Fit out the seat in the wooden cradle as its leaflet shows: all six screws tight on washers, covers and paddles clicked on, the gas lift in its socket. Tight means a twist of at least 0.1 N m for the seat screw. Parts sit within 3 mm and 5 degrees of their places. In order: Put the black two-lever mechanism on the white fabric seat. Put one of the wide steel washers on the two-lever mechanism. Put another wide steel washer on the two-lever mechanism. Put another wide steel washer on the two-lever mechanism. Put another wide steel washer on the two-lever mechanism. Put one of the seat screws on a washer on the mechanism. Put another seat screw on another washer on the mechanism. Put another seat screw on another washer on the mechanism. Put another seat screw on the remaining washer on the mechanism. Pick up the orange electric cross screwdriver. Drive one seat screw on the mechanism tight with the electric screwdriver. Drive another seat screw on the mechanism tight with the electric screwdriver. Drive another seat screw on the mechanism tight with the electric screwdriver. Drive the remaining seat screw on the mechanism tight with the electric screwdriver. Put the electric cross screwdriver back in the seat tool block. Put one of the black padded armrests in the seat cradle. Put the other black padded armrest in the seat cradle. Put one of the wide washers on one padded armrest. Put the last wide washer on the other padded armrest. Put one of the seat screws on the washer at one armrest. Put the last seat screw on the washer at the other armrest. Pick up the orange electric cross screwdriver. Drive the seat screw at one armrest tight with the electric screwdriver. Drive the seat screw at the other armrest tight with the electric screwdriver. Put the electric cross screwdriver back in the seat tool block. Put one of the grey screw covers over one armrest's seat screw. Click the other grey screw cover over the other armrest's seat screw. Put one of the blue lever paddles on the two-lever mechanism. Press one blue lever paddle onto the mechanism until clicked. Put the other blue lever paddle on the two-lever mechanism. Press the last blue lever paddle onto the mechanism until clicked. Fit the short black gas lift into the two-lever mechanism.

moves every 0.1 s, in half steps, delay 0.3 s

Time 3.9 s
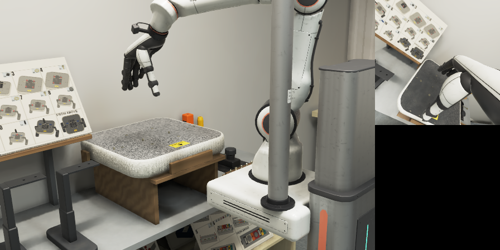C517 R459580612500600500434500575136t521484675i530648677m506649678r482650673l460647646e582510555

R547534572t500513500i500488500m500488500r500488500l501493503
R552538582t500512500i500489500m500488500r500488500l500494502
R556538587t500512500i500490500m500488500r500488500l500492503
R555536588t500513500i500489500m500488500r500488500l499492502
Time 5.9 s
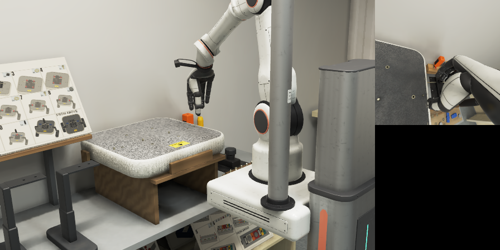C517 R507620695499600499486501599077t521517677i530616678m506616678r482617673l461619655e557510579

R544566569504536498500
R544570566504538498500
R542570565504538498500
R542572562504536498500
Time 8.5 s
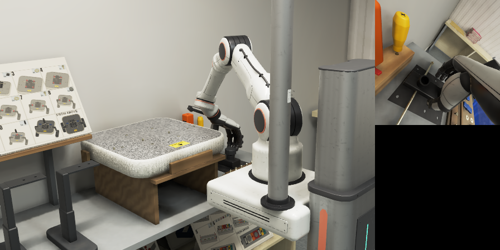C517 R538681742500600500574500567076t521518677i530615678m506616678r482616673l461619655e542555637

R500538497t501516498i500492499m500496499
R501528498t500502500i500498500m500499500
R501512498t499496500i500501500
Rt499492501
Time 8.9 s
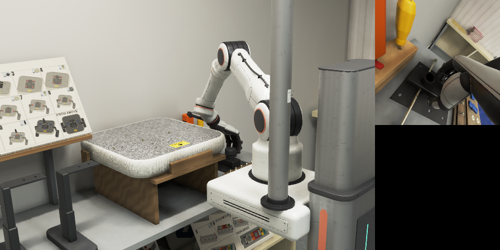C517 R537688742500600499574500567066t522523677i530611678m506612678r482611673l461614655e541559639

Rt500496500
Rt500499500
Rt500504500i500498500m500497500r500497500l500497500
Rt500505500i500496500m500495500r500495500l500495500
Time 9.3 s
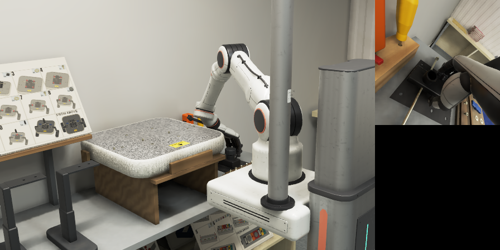C517 R537691742500600500574500567066t521523677i530610678m506610678r482611673l461614655e540562640

Rt500505500m500495500r500495500l500495500
Rt500504500i500496500m500495500r500495500l500495500
Rt500504500i500496500m500495500r500495500l500495500
Rt500504500i500496500m500495500r500495500l500495500
Rt500499500i500496500m500500499r500495500l500495500
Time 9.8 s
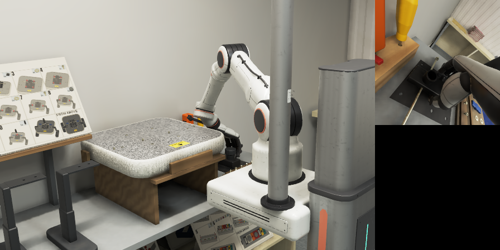C517 R537691742500600500574500567056t521528677i530606678m506605678r482606673l461608655e540562640

Rt500506499i500498500m500498499r500499500
Rt502522495i500491498m500494498r500497499
Rt503537490i500484496m500489497r500495499
Rt504541488i499481495m500488497r500494498
Ri499480496m500487497l500499500
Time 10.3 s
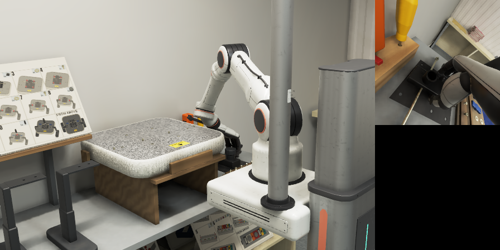C517 R537691743500600500574500567053t521529677i530603678m506603678r482602673l461602655e540562640

hold
R501498498502502501500m501487497
Ri500480495l500499500
hold
R500496497
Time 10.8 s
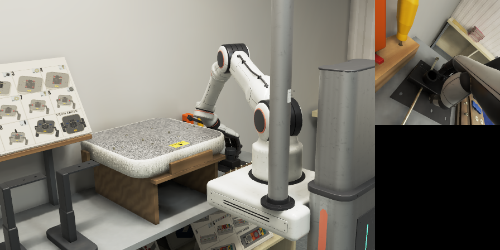C517 R537691742500600500574500567049t521531676i529602678m505602678r482602672l461601655e540562640

R498486499
R498472499
R500448500
R500424500
R498398499t501540488
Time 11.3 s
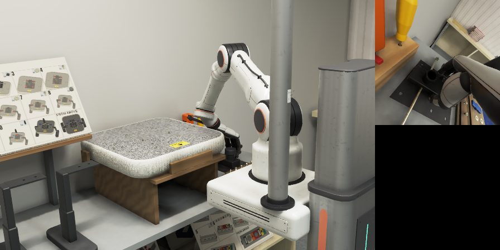C517 R537690742500600500574500567049t523531676i530602678m506602678r482601672l461600655e540561639

R496386495
R494378491
R493382485
R491382481
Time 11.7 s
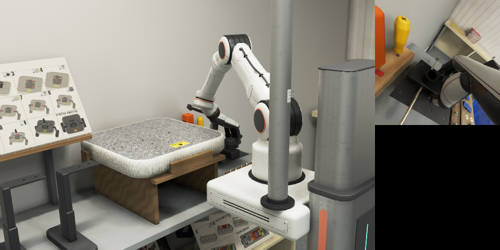C517 R537675742500600501574500567049t523531677i530602678m506602678r482601672l461600655e541553636

R487384476
R480386469
R477390464t500540488
R470392456
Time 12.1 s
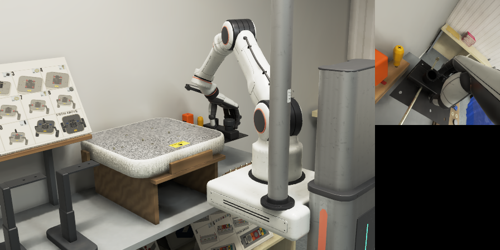C517 R535649738500600501575500567049t523531677i530602678m506602678r482601672l461600655e544537624

R466398448
R457410440
R449420434
R439434427
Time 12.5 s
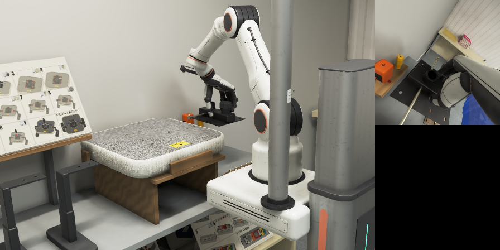C517 R530630730500600501575500567049t523531677i530602678m506602678r482601672l461600655e544529615

R432448422
R426464421t499540488
R424476421
R422484423
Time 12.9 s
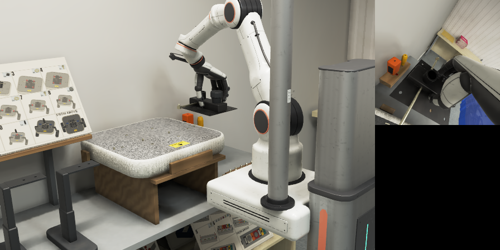C517 R517615713500600502575499567049t523531677i530602678m506602678r482601672l461600655e543520600

R422492423497498500500
R422496423
R421498422
R422498423
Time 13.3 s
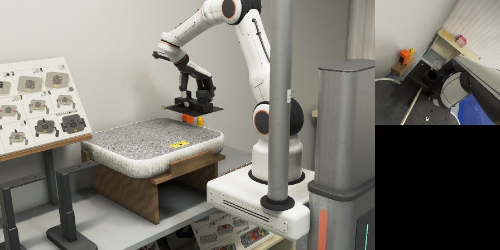C517 R500613696500600501574499567049t522531677i530602678m506602678r482602672l461600655e540517593

R424500424
R425502422r501496500
R424504421
R428506422
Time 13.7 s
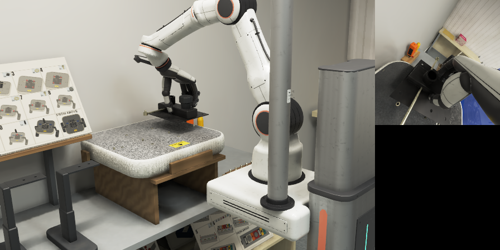C517 R484615679500600501574499567049t522531677i530602678m506602678r482602672l461600655e536517588

R433506428r501494499
R451508445
R468510462
R486516482
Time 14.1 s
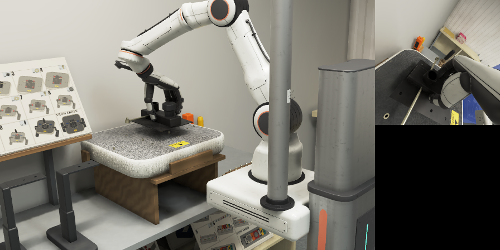C517 R470617665500600501574499567049t522531677i530602678m506602679r482602673l461600655e531518585

R496516495
R503506500
hold
hold
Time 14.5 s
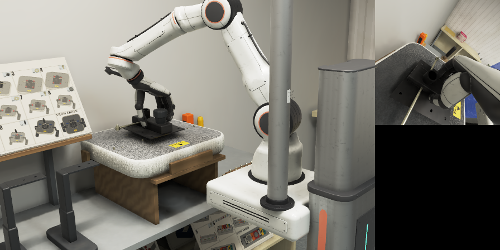C517 R463623658500600501574500567049t522531677i530602678m506602679r483602673l461600655e526520584

hold
hold
hold
R504492501
hold
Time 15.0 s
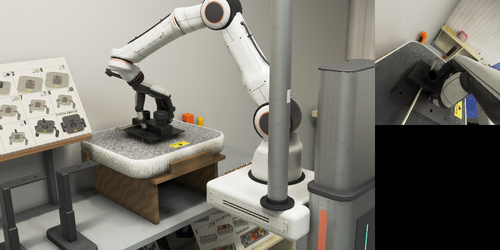C517 R463623658500600500574500567049t522531677i530602678m506602679r483602673l461600655e526520584

R504490501
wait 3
R502494501
R500498500498500499500
R500500500497500498500
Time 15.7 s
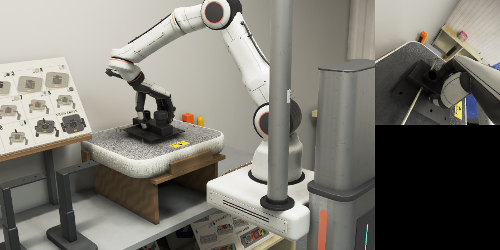C517 R464623658500600500574500567049t522531677i530602678m506602679r483602673l461600655e526520584

R500502500
R503502500498498499500
R501500498
R501500498
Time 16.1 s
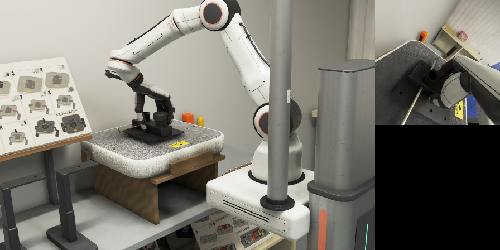C517 R463625658501600499574500567049t522531677i530602678m506602679r483602673l461600655e524521585

R503500500
R503500500
hold
R503494500
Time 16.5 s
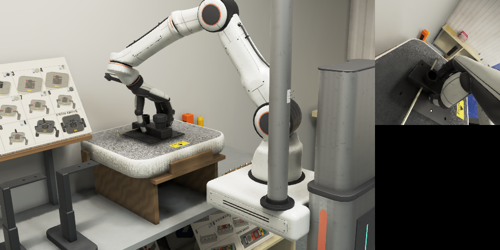C517 R463627658501600498573500568049t522531677i530602678m506602679r483602673l461600655e524522585

hold
hold
R503492500
hold
